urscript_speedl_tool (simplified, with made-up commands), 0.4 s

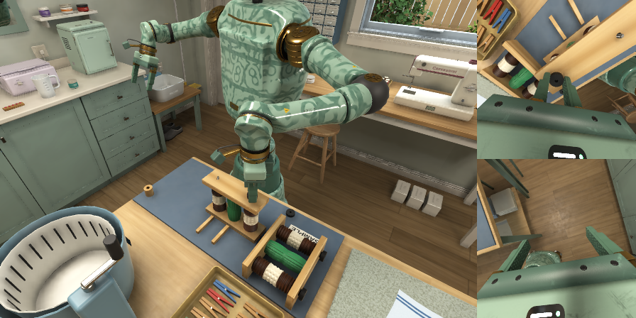R -409 430 1061, -30 90 -32, -73 0 68, 110. L 36 485 476, 0 100 0, -2 0 100, 26. Base. Camera 650, 0 62 79, 100 0 0

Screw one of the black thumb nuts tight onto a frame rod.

right: speedl(in_tool([0.000, 0.000, 0.000, 0.00, 0.00, 0.00]), a=5)
right: rq_move(0)
left: speedl(in_tool([0.001, -0.001, 0.001, 0.00, -0.01, -0.52]), a=5)
left: rq_move(170)
set_base([0.000, 0.000, 0.000])
